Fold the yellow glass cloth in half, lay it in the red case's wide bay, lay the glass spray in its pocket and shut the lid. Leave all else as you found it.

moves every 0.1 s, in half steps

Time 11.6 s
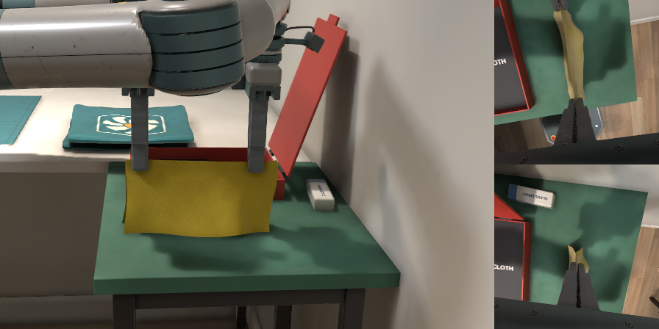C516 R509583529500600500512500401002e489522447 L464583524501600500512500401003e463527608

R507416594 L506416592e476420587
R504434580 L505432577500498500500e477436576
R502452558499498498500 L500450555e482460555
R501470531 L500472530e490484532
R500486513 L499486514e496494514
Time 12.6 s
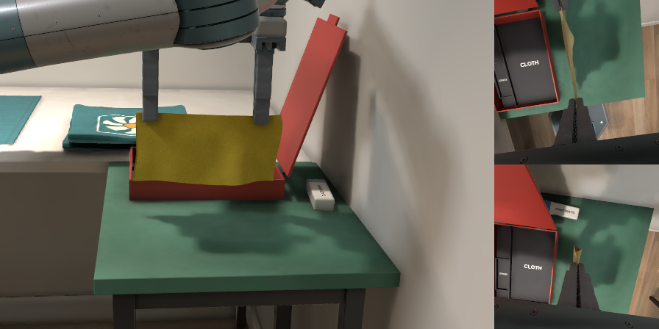C516 R510569545500600500514500401002e491513463 L465569539500600500513500401003e459514622

hold
hold
hold
hold
hold
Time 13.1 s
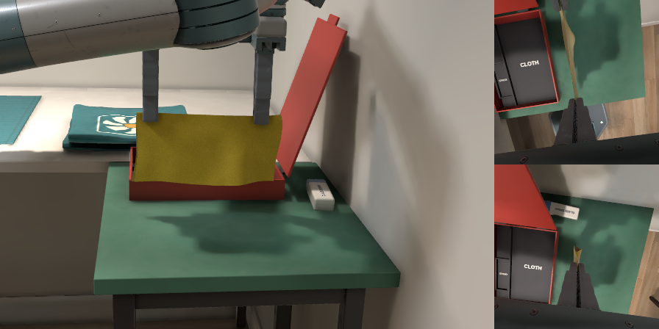C516 R510569545500600500514500401002e491513463 L465569539500600500513500401003e459514622

hold
hold
hold
hold
hold
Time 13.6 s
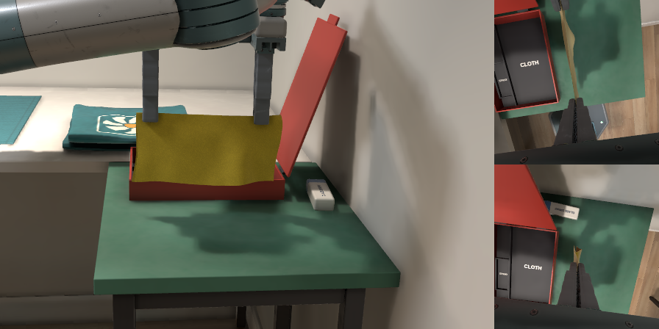C516 R510570545500600500513500401002e491513463 L465569539500600500513500401003e459514622

hold
hold
hold
hold
hold
hold
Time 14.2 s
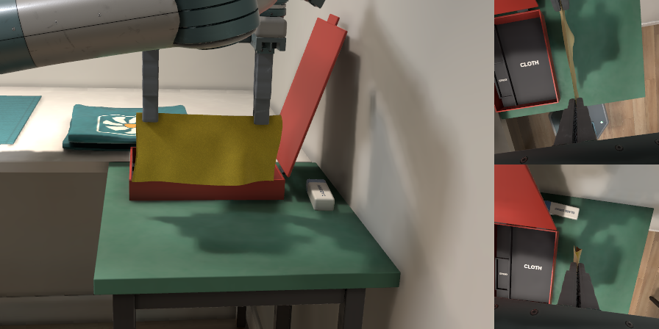C516 R510570545500600500513500401002e491513463 L465569539500600500513500401003e459514622

hold
hold
hold
R498498517 L498500517
R497500538 L499502537
R499504571500498500500 L500506568500498500500
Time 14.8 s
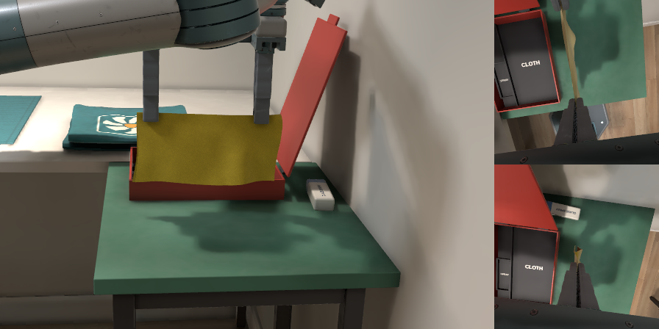C516 R510570547500600500513500401002e492513465 L465570541500600500513500401003e459514624

R499510596 L500510593
R499526600 L500526598
R498544590 L499544587
R496564568499500498500 L495566566498500501500
R493578551496500497500 L493580551496500500500
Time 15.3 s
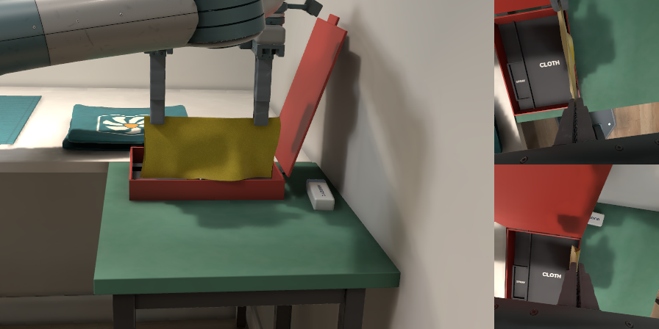C516 R511576565500600499514499401002e494516482 L466576558500600500514500401003e454521641

R491584550492500498500 L491584548490500498500
R490582558487500498500 L489582556487500498500
R488580566482500496500 L488580566483500498500
R488576570482498496500 L486576571480498497500
R488570570482500496500 L488570570480500497500
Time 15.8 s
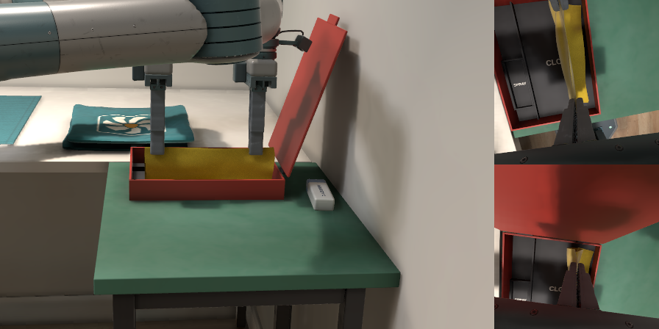C516 R509594577501599490514489402002e493525500 L464594571501599490514490402003e445537659

R488564566484500495500 L488564566482500496500
R488554558485500497500 L490554558485500497500
R490544549487500498500 L491544550487500498500
R492530536492500498500 L493530538
R494520523 L494520526496500500500
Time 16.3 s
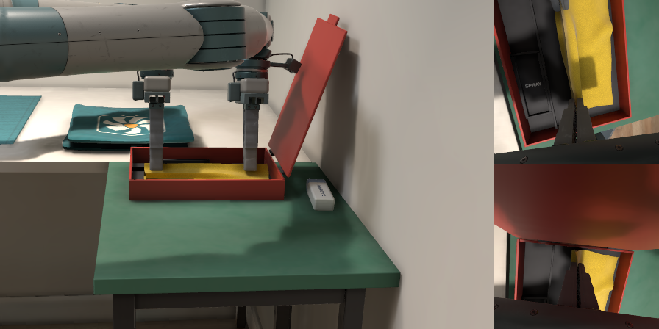C516 R507605589502598479514479403002e488531520 L462605583503598479514479403003e430548675

R498510513498500496500
hold
hold
L499502498
R499498498
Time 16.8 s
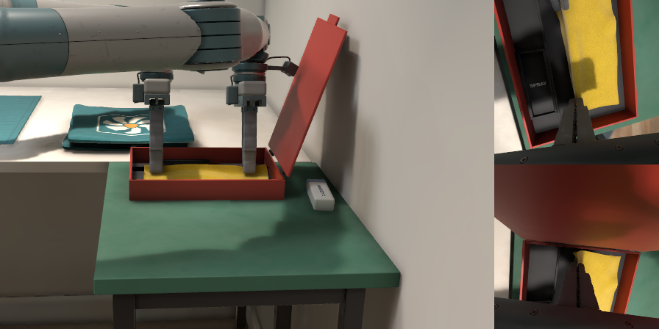C516 R507607591504597478514477404002e487531523 L462607585503597478514478404003e428549677

hold
hold
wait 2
R499500498501500502511 L498498496500500500511
hold
hold
